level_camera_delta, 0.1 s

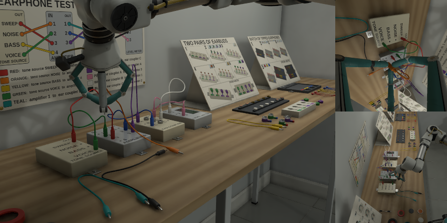R -147 193 763, -8 87 49, -15 -50 85, 10, tips 0 -15 165, 9 4 166, -8 4 166. Base. Camera 318, 0 25 97, 100 0 0

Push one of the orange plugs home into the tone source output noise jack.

R443509513509499502490t500508496i488494493m511494494 B500500500
